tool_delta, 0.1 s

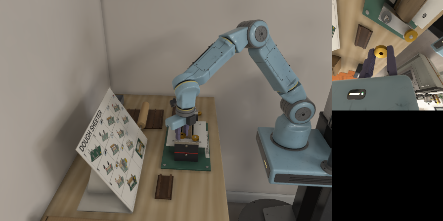R 64 617 896, 0 100 1, 78 -1 63, 27. Base. Camera 783, 0 50 87, 100 1 0

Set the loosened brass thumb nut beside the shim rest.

R461482502500500543490 B500500500
